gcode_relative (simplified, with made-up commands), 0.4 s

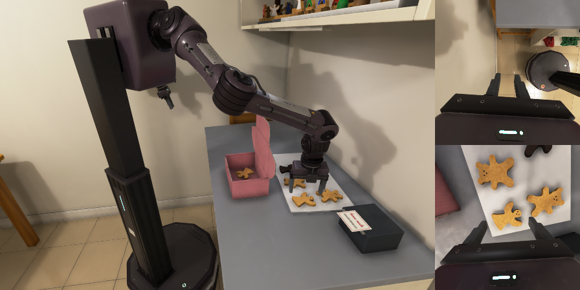R 239 -616 64, 11 6 -99, 50 -86 0, 92. L 428 336 186, 19 -22 -96, -76 -65 0, 30. Base. Camera -454 -804 607, 67 58 -46, 63 -77 -6

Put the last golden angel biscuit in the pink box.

T1 G91 G1 X0.7 Y1.5 Z0.0
